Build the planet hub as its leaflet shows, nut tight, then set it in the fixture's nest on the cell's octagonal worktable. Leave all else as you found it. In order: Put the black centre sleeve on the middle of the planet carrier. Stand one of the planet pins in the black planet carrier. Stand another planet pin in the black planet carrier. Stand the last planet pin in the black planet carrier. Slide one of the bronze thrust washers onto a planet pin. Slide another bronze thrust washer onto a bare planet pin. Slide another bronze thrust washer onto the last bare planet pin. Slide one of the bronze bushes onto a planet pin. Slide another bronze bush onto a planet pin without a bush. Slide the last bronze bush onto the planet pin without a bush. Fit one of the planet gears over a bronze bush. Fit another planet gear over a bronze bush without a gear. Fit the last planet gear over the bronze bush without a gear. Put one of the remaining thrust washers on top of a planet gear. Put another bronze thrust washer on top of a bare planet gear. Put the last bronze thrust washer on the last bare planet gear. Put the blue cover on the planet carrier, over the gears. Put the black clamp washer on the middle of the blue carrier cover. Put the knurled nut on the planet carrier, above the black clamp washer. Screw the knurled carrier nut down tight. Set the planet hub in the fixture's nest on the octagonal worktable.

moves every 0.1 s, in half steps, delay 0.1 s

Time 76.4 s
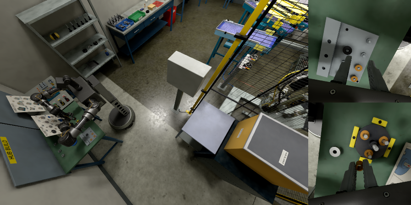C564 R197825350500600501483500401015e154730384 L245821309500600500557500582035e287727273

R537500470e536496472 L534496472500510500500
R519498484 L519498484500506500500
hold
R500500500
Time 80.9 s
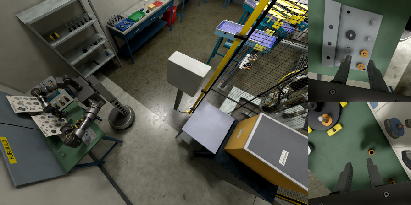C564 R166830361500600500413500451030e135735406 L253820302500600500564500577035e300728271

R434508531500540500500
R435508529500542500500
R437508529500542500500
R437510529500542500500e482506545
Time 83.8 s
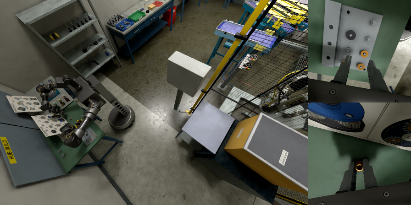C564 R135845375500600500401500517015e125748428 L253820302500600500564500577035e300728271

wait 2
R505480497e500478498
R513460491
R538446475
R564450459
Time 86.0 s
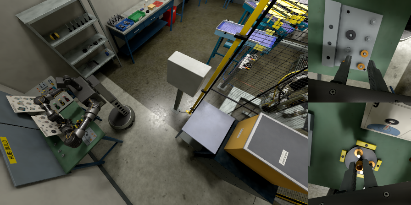C564 R197825333500600500401500517015e161734377 L254820302500600500564500577035e300728271

hold
hold
R500520500
R500542500
R500550500
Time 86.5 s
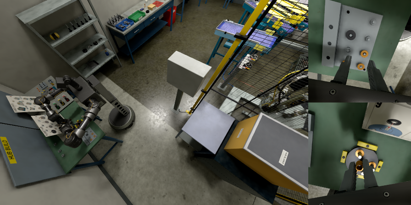C564 R197828332500600500401500517015e162735376 L254820303500600500564500577035e300728271

R500542500
R500528500
R502520500
R502524500
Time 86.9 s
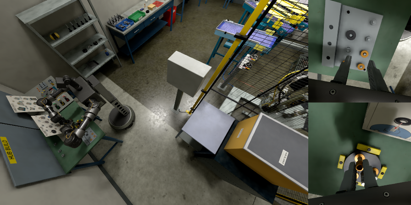C564 R197835332500600500401500517015e162741375 L253820302500600500564500577035e300728271

R500532502e505516495
R498532501
R500524500
R500512500
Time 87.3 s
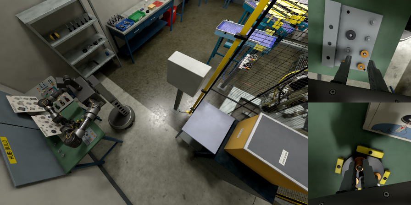C564 R197841332500600500401500517015e162744374 L253820302500600500564500577035e300728271

hold
hold
R500502500500500500510
R500502500500500500509
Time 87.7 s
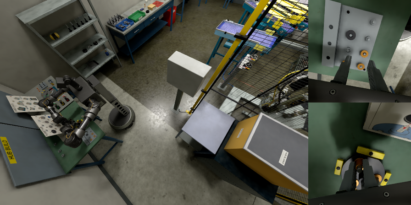C564 R197842332500600500401500517015e163746374 L254820302500600500564500577035e300728271

hold
hold
R500486500
R500466502
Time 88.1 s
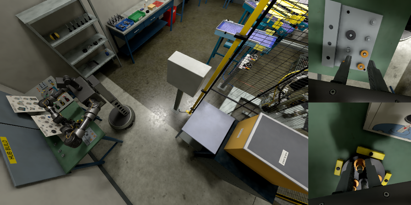C564 R197842332500600500401500517024e163746374 L253820302500600500564500577035e300728271

R495438503
R490418508
R468426521
R436464541
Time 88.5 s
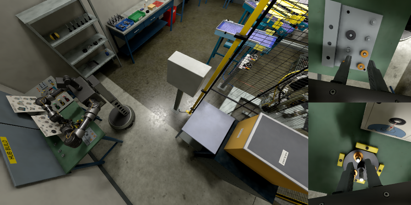C564 R196829333500600500401500517024e161739376 L254820302500600500564500577035e300728271

R411500558500500500506e433490561
R401518563e429502568
R402522561e432506571
R406526561e436512574
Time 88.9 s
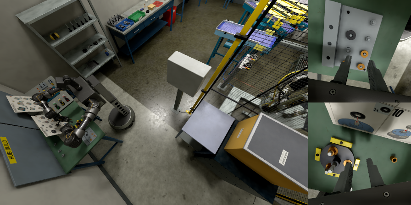C564 R179829344500600499401500517030e149735387 L253820303500600500564500577035e300728271

R413526556
R425530549
R445530536
R466528520
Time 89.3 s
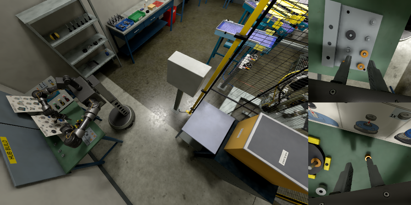C564 R164834354500600499401500517030e138738401 L253820303500600500564500577035e300728271

R485520509502500500500
hold
hold
hold
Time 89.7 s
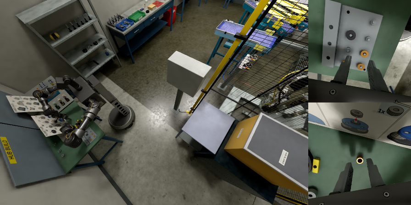C564 R161838355500600500401500517030e136741404 L253820302500600500564500577035e300728271

R500500502
hold
hold
R500518500
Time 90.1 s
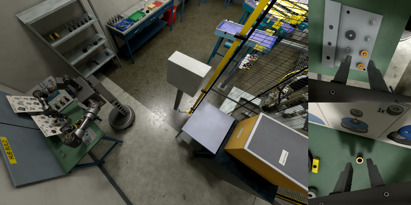C564 R160838356500600500401500517030e136741404 L253820303500600500564500577035e300728271

R500536500
R498542501
R498534501
R500518502
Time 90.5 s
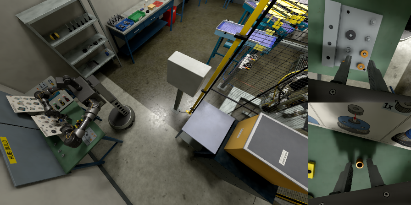C564 R160844356500600500401500517030e136745403 L253820302500600500564500577035e300728271

hold
R500500500
R500500500500500500470
hold
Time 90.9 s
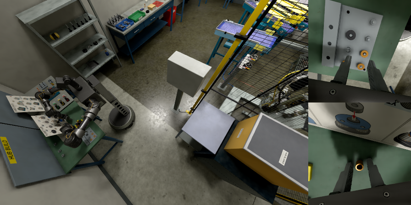C564 R160845356500600500401500517030e136747403 L254820302500600500564500577035e300728271

hold
hold
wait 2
R505478497
R512456495e505466497
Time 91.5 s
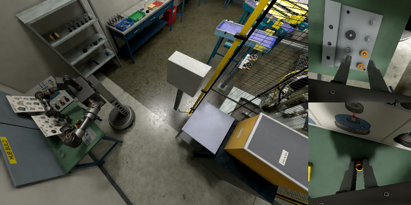C564 R160845356500600500401500517015e136747403 L253820302500600500564500577035e300728271

R527444490500490500500e508454492
R545450487500480500500e518456480
R563456481500468500500
R574464476500462500500
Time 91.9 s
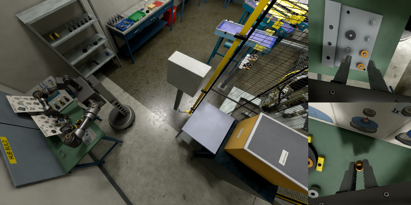C564 R165837354500600500401500511015e137740401 L253820303500600500564500577035e300728271

R584466472500460498500
R586468470500460498500
R586470472500462500500
R576474476500466500500
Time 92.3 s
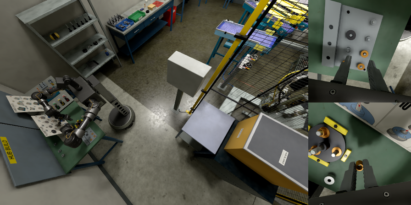C564 R180830349500600500401500485015e145735392 L253820302500600500564500577035e300728271

R558480482500474500500
R536486489500482500500
R518494494
hold
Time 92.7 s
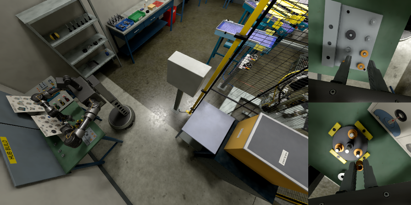C564 R192826345500600500406500467015e153732385 L254820302500600500564500577035e300728271

R500500500
hold
hold
R500520500e501510496
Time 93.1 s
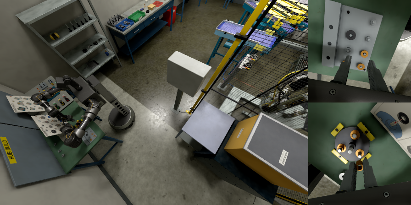C564 R193825345500600500406500466015e153731384 L253820302500600500564500577035e300728271

R500542502e502522492
R500550502e500532492
R500542500
R500528500
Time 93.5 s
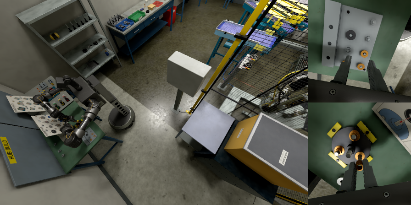C564 R193832345500600500406500466015e154735383 L253820302500600500564500577035e300728271

R500522500
R500524500
R500532500
R500530502
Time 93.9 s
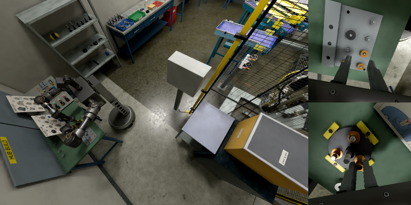C564 R193838345500600500406500466015e154739382 L254820303500600500564500577035e300728271

R500524502
hold
R500504500
hold
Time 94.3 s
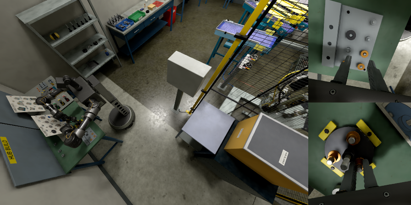C564 R193842345500600500406500466015e154743381 L253820302500600500564500577035e300728271

hold
R500500500
R500500500500500500510
R500500500500500500509
hold
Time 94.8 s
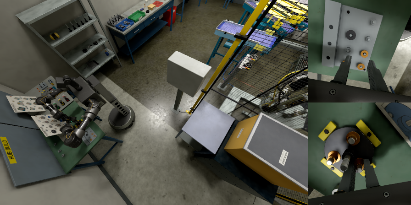C564 R193842345500600500406500466025e154743381 L253820302500600500564500577035e300728271

hold
R500488500 L490502491500496502514
R500464500 L473504477500490506500
R497436503 L449508456501480511500
R491414510e490432522 L425512437502470515500e495516497
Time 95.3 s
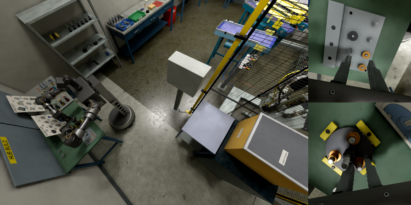C564 R193839345500600500406500466024e153741382 L251821301499600500562501579035e300729271

R475418527500492498500e475430541 L410516425502464517500
R450444551500480498500 L405516420502462517500
R429472575500472500500 L403516419501462519500
R418486584502468500500 L401514421501462519500
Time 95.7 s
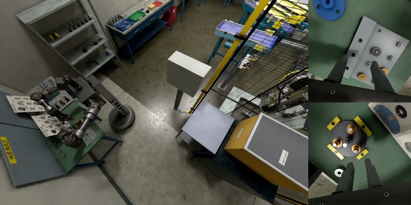C564 R188825350500600500408500461024e149730389 L236824287489599501543504590049e298732270

R417490588502468500500 L403516419501462519500
R416490588502468500500e440486604 L404516417503462521500e462528505
R417492588500470500500e447486610 L406516416503462521500
R418492586500470500500 L404514417501462521500
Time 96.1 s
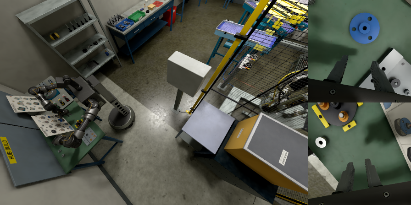C564 R172822366500600500418500442024e136727408 L217827272477597499519506598049e291739270

R421492583502472500500 L404514417501462521500
R430492573502474500500 L403514419501462519500
R446494556502480500500 L407516418501462519500
R465496539500486500500 L409516421501462519500
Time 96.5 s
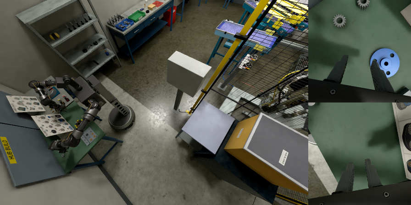C564 R157821382500600500431500428024e128726429 L199830256466594493493505600049e280745273

R480498522 L419518428501464519500
L431520439502470517500
L451524457501478513500
L470524474
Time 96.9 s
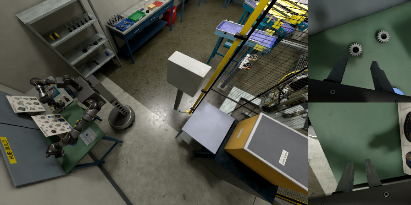C564 R152820388500600500436500423024e126726437 L183833242458590486470501595049e266754279

L485518488
hold
L498502500
hold
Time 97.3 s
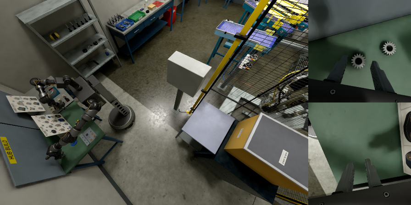C564 R152820387500600500436500423024e126726437 L179837238456588484465500594049e260758282

hold
L500520500
L500538500
L500544500
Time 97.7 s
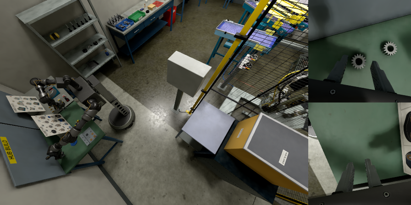C564 R152820387500600500436500423024e126726437 L179839238456588484465500594049e260759283

L499532498
L498520500
hold
hold
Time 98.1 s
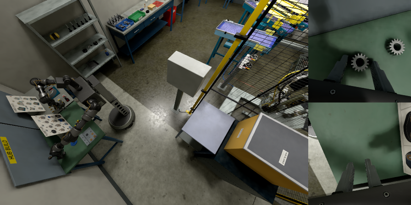C564 R152820387500600500436500423024e126726437 L179845238456588484466500594049e258764285

L502498500500500500473
hold
hold
L500500500
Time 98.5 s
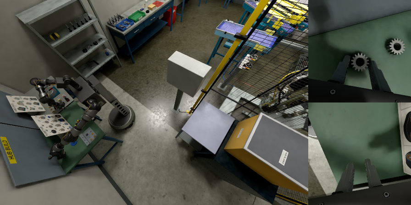C564 R152820387500600500436500423024e126726437 L179845238456588484466500594035e258764285

hold
hold
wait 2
L503478505e514476487
L505460512500502500500
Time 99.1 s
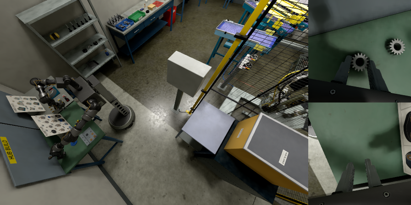C564 R152820387500600500436500423024e126726437 L179844238456588484465500594034e258764285

L512452524500510500500
L519462538500520500500
L524470550500530500500
L527480556500538500500
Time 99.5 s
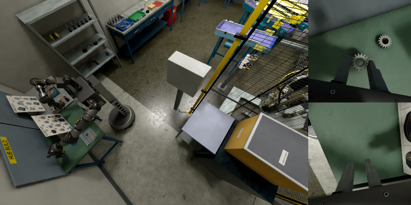C564 R152820388500600500436500423024e126726437 L182837243455588487473501596034e265757279

L531486566500542500500
L534490571502544500500
L535490573502544500500e544476480
L535490573502544500500
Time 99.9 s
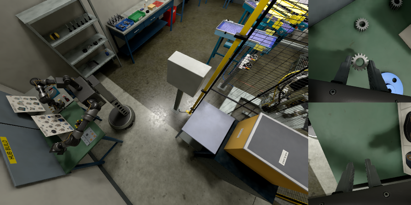C564 R152820387500600500436500423024e126726437 L188834256453588500500501600034e276753274

L532490576500542500500
L530492576500542500500
L526492575500542498500
L524490574502544499500
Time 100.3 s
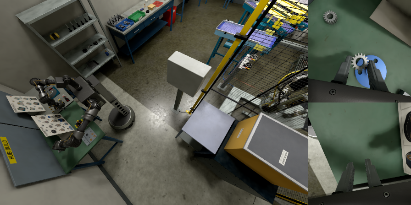C564 R152820387500600500436500423024e126726436 L194832270455588512528501596034e283749272

L522490576500542500500
L519490577500542500500
L516492576500542500500
L512490575502542500500e484480506
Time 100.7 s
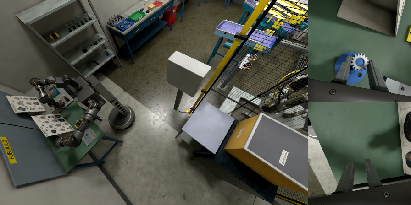C564 R152820387500600500436500423024e126726436 L198831285460589524554501584034e284747271

L509490577502542500500
L507490578500542498500
L505492578500542498500
L501490577500542500500
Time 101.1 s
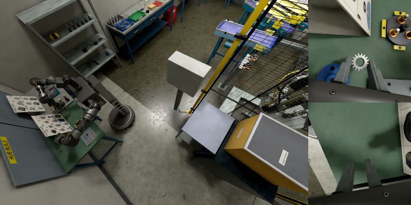C564 R152820387500600500436500423024e126726436 L199829300469588535575500566034e280743273

L499490578500542500500
L496490580500542500500
L495492577500542500500
L492490579500542500500
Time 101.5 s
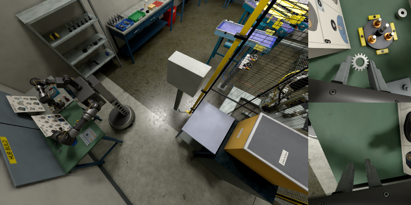C564 R152820387500600500436500423024e126726436 L199827314480589542591500542034e272741276

L493490577500542500500
L494490573500540500500
L496494557500532500500e458484528
L498496539502520499500e469486523
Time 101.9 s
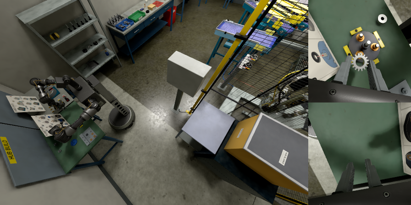C564 R152820387500600500436500423024e126726436 L197826329492589546599501516034e261738282

L499496518502510500500e487492511
hold
hold
hold
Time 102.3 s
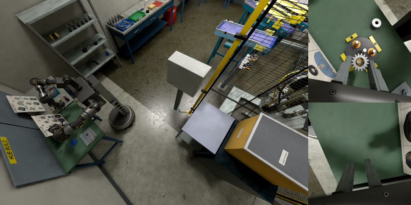C564 R152820387500600500436500423024e126726437 L197825333495588547600501509034e257737285

hold
L500522500
L500542500
L502556500
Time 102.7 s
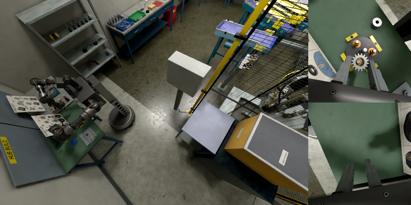C564 R152820388500600500436500423024e126726437 L197827333495588547600501509034e257737285

L500550500
L500538500
L500524500
L500518500
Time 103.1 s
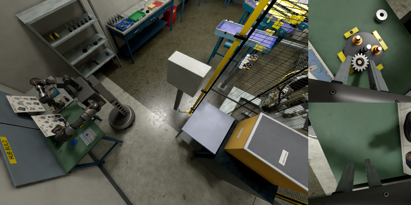C564 R152820387500600500436500423024e126726437 L197836332495588547600501509034e256744285

L502520500
L502520500
L500516500
L500510500
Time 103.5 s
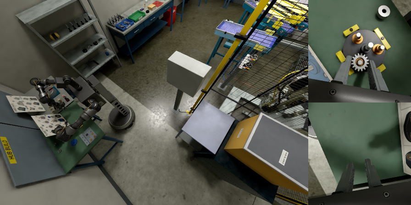C564 R152820387500600500436500423024e126726437 L197840333495588547600501509034e255747285

hold
hold
L500502500499500498510
L500502500499500498509
L500502500500500500500
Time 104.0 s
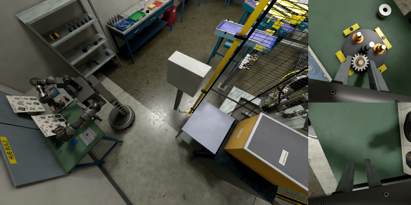C564 R152820387500600500436500423024e126726437 L197841333495588547600500509034e255748286

hold
L500496500
L500474500
L500450500
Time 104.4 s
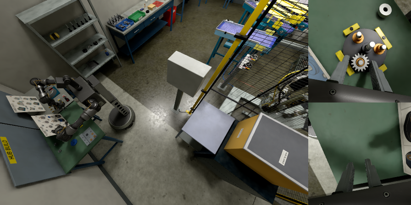C564 R152820387500600500436500423024e126726437 L197841333495588547600500509043e255748286

L502428499e511444499
L506420493e518438494
L509436480500490500500
L515464465500478500506
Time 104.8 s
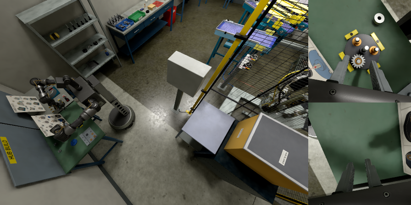C564 R152820387500600500436500423024e126726437 L198829332495588546600501509043e257739285

L521490452500468500500
L523500442502462500500
L522504440502460500500
L518504437500458500500
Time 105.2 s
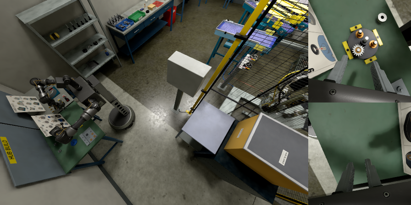C564 R152820387500600500436500423024e126726437 L201825324486588545596501528049e268738279

L511506435500458500500
L506508436500458500500
L498508435502458500500
L492506434500458502500
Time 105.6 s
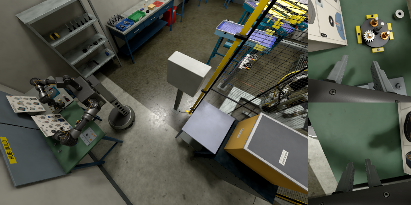C564 R152820388500600500436500423024e126726437 L203826311474588540585501553049e279741273

L485506438500460502500e522508493
L482506442500460500500
L475506444500458500500
L471506445500458500500
